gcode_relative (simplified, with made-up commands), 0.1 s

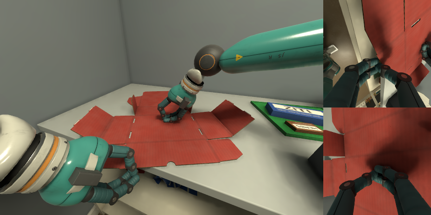R 544 -17 837, 24 43 -87, 6 -90 -43, 0, tips 0 -7 142, 12 2 147, -12 -1 143. L 340 67 822, 38 -47 -80, 74 -36 56, 0, tips 0 4 144, 12 -4 147, -12 -4 147. Base. Head 0 28. Camera 198 0 1064, 88 0 -47, 0 -100 0

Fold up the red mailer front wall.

T1 M100 (thumb) 0.0 -0.7 1.1
T2 G91 G1 X-0.1 Y-0.5 Z1.8
